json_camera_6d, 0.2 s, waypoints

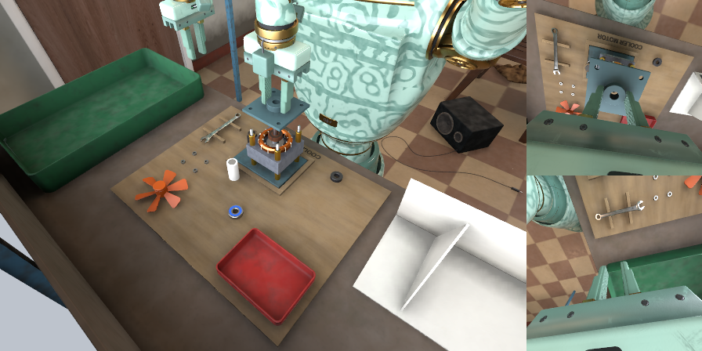R -163 -304 743, 3 65 76, -65 59 -48, 24. L 25 -145 594, 3 65 76, 76 48 -44, 37. Base. Camera 1375, -3 -65 -76
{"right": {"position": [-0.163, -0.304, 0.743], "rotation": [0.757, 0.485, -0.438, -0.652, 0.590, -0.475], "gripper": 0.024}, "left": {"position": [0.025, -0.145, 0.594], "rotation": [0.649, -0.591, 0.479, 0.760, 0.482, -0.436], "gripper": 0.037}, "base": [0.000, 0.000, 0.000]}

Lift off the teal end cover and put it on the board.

{"right": {"position": [-0.163, -0.305, 0.743], "rotation": [0.757, 0.485, -0.438, -0.652, 0.590, -0.475], "gripper": 0.024}, "left": {"position": [0.034, -0.146, 0.573], "rotation": [0.649, -0.591, 0.479, 0.760, 0.480, -0.437], "gripper": 0.000}, "base": [0.000, 0.000, 0.000]}
